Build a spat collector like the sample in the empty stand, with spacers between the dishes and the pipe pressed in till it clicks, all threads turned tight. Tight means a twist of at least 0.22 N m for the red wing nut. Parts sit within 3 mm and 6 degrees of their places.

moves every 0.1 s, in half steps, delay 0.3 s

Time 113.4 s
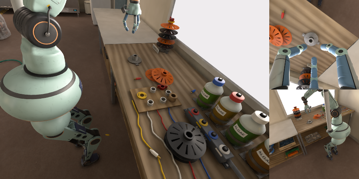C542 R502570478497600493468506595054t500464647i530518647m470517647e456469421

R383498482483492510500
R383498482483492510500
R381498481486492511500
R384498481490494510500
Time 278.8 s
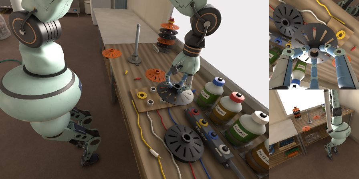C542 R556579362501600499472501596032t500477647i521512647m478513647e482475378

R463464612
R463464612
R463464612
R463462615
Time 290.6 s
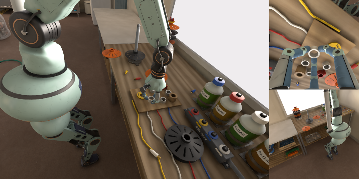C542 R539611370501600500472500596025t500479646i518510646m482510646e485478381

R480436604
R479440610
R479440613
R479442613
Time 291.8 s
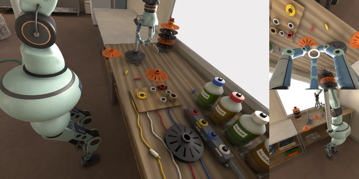C542 R526566437500600499472501596025t500479646i518510646m482510646e458463402

R477464617
R478482611
R482500593
R488512564m516492492
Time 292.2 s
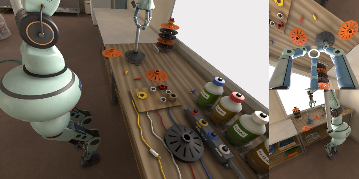C542 R521555462500600499472501596025t500479646i518510646m482510646e458466411

R493520538
R496514515
hold
hold
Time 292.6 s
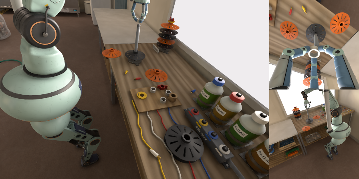C542 R518555480500600499472501596025t500479646i518510646m482510646e461471420

R502500499
R502502499t500510496i486491493m514492493
R502510499t500508497i489493494m512494495
R502518499t500507498i490494496m510495496
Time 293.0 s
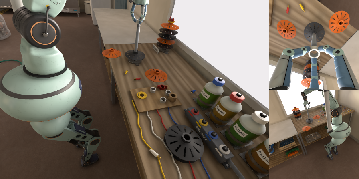C542 R517556481500600500472500596025t500479645i518510646m482511646e461471420

R500522500t500506498i491495496m509496497
R500524500t500506498i492496497m508496497
R500534500t500505498i493496497m507496497
R500546500
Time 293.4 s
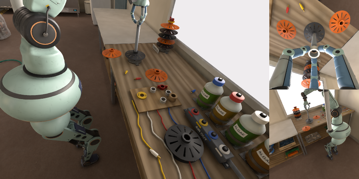C542 R518559481500600500472500596026t500479646i518510646m482511646e462472420

R500558500i494496497m507497497
R500564500
R500558500m506497497
R499544498503500500500
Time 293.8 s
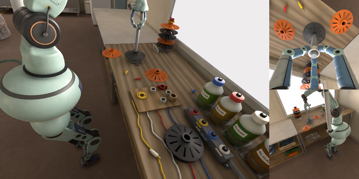C542 R518568481500600500472500596026t500478646i519510646m482511646e464474422

R500530497512500503500
R502516496522498506500t500504498m506497498
R501508494529498509500i494497497
R501504492533500511500m505497498
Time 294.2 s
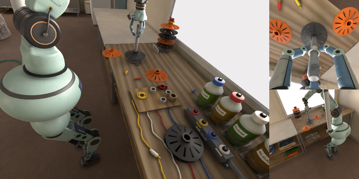C542 R518579481499600502472498596027t500479646i519510646m482511646e466476423

R501502492536500511500t500504499i494497498m506496498
R501504492536500511500
R501504492534500512500
R502506493533500511500
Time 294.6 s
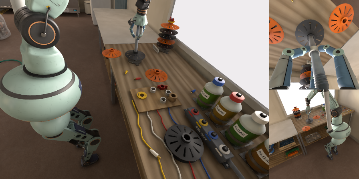C542 R518581480493597524472475593027t500479645i519511646m481512647e467474417

R502516496522500506500t500502500i494494497
R500528497
R499538498
R499546498
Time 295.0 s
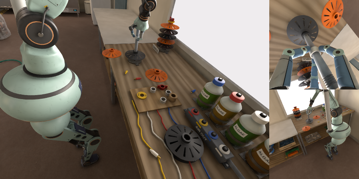C542 R518582480486587547475451584028t500480645i519512647m480513647e471474413

R499548498
R499548498
R499546498
R499548498
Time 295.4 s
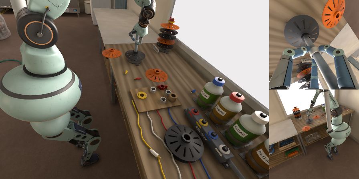C542 R518590480486586548475450583028t500480646i519512647m480513647e474478415

R499542498
R499532498t500501499i495496497m506495497
R499516498t500501500i498499499m502498499
R499502498t500498500i501500500m499500500
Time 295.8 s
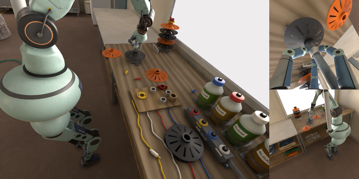C542 R518600480486586548475450583028t500480646i519512647m480513647e478482418

Rt500495501i503500500m497501500
R500500500t500493501i504501500m496502500
Rt500482502i512506500m488505499
R498500501t500479502i510505500m490504499
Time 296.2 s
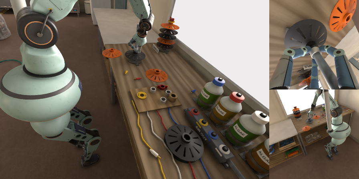C542 R518602479486587548475450583030t500481645i520514647m479514648e479483418

Rt500489500i507503499m494502499
Rt500498500
Rt500503500
hold
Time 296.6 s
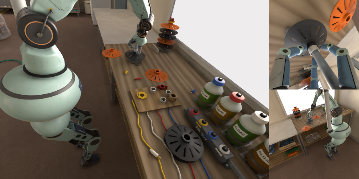C542 R518602479486586548475450583056t500462647i530518647m469518647e479483418

R498500501t500501500
hold
hold
hold
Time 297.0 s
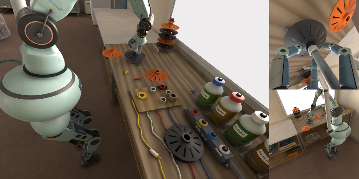C542 R518602480486586548475450583056t500464647i531518646m469518647e479483418

R502484496
R505470484
R512464456
R524466428
R537472408
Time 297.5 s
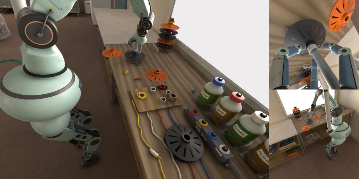C542 R518599478486586548475450583056t500464647i531518646m469518647e478481417

R550482403497500500500
R567504413485500496500
R582524429470500493500
R590542443453500487500
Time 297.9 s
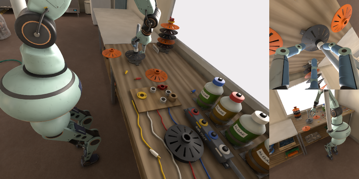C542 R526593459486587548475450583056t500464647i531518646m469518647e478477407

R591550455444500482500
R584552465449500481500
R569552472459500485500
R544546482477500492500
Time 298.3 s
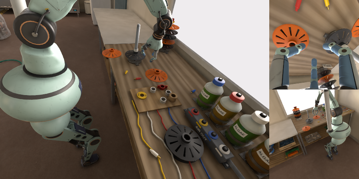C542 R545601444493598519472480594056t500464647i531518646m469518647e486485409

R522536493
R508520497
hold
hold
